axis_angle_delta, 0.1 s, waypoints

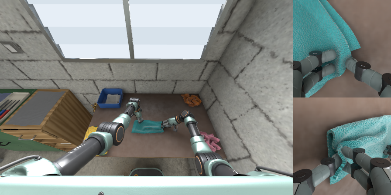R 475 -139 30, 0 64 -76, 1 76 64, 0, tips 0 -7 146, 12 6 148, -12 3 147. L 540 70 19, -10 -7 -99, 82 56 -12, 13, tips 0 13 142, 12 -17 144, -12 -17 145. Base. Head 0 50. Camera 131 -1 826, 64 0 -77, 0 -100 0

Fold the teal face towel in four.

right position: -0.1 0.0 -0.1; rotation: -0.45 0.85 -0.28 0.6; gripper: 0.1; thumb: 0.0 3.2 -2.2; index: 0.0 -2.9 -1.7; middle: 0.0 -2.6 -1.5
left position: -0.1 -0.1 -0.1; rotation: 0.43 -0.60 0.67 0.6; gripper: 0.0; thumb: 0.0 -1.7 -0.6; index: 0.0 1.6 -0.5; middle: 0.0 1.6 -0.5
base: 0.0 -0.1 0.0
head: 0.0 -0.9
